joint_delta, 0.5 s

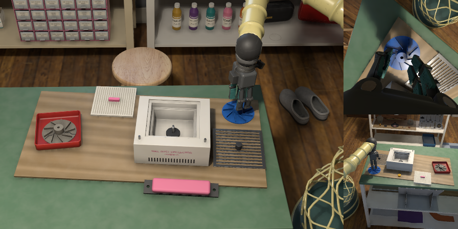R joints 104 40 83 124 99 86 -121, 573 -54 70, 2 0 -100, -41 91 -1, 50. Torso joints 442. Base. Camera 698 1315 1332, 6 -71 -70, -99 -10 2

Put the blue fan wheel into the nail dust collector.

R484495482504474482507498 B500500500
